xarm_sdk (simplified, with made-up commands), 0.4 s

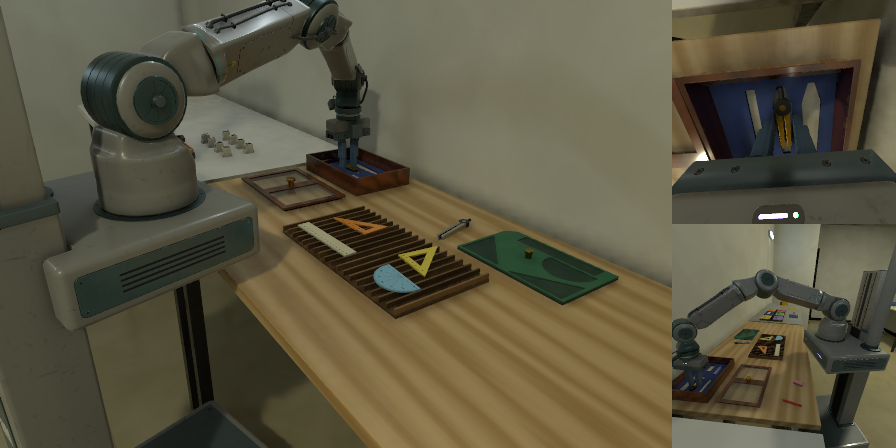R 709 171 23, 0 -1 -100, 97 -25 1, 22. Base. Camera -284 -718 437, 67 63 -41, 69 -73 0
arm.set_servo_cartesian([708.8, 170.5, 23.0, 179.6, 0.7, 75.5])
arm.set_gripper_position(174)
base.move(0.0, 0.0, 0.0)

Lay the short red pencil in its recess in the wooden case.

arm.set_servo_cartesian([689.4, 177.4, 62.0, 179.6, 0.7, 68.7])
